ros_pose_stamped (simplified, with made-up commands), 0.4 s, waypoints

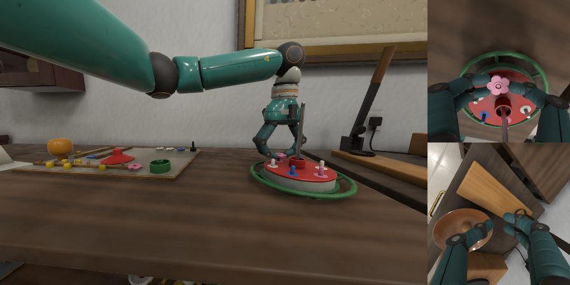R 694 -243 160, 25 31 -92, 37 85 39, 15, tips 0 -17 145, 12 16 147, -12 16 147. L 569 90 43, 1 0 -100, 65 -76 0, 27, tips 0 24 129, 12 -21 130, -12 -21 131. Base. Head 31 10. Camera 172 48 146, 84 51 -17, 52 -85 0
right_pose: {position: {x: 0.6938, y: -0.2432, z: 0.1596}, orientation: {x: 0.209, y: 0.956, z: 0.182, w: 0.093}}
right_gripper: {position: 0.0154}
right_thumb: {thumb_x: 0.0000, thumb_y: -0.0169, thumb_z: 0.1455}
right_index: {index_x: 0.0115, index_y: 0.0156, index_z: 0.1471}
right_middle: {middle_x: -0.0115, middle_y: 0.0157, middle_z: 0.1469}
left_pose: {position: {x: 0.5694, y: 0.0903, z: 0.0429}, orientation: {x: -0.937, y: -0.349, z: -0.003, w: 0.000}}
left_gripper: {position: 0.0275}
left_thumb: {thumb_x: 0.0000, thumb_y: 0.0236, thumb_z: 0.1292}
left_index: {index_x: 0.0115, index_y: -0.0210, index_z: 0.1301}
left_middle: {middle_x: -0.0115, middle_y: -0.0209, middle_z: 0.1306}
base: {forward: 0.0000, left: 0.0000, turn_left: 0.000}
head: {pan: 0.546, tilt: 0.172}

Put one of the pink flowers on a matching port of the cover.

right_pose: {position: {x: 0.6939, y: -0.2431, z: 0.1596}, orientation: {x: 0.209, y: 0.956, z: 0.182, w: 0.093}}
right_gripper: {position: 0.0153}
right_thumb: {thumb_x: 0.0000, thumb_y: -0.0167, thumb_z: 0.1455}
right_index: {index_x: 0.0115, index_y: 0.0157, index_z: 0.1471}
right_middle: {middle_x: -0.0115, middle_y: 0.0158, middle_z: 0.1469}
left_pose: {position: {x: 0.5693, y: 0.0904, z: 0.0336}, orientation: {x: -0.937, y: -0.349, z: -0.003, w: 0.000}}
left_gripper: {position: 0.0245}
left_thumb: {thumb_x: 0.0000, thumb_y: 0.0226, thumb_z: 0.1284}
left_index: {index_x: 0.0115, index_y: -0.0194, index_z: 0.1295}
left_middle: {middle_x: -0.0115, middle_y: -0.0190, middle_z: 0.1297}
base: {forward: 0.0002, left: 0.0000, turn_left: 0.000}
head: {pan: 0.544, tilt: 0.172}
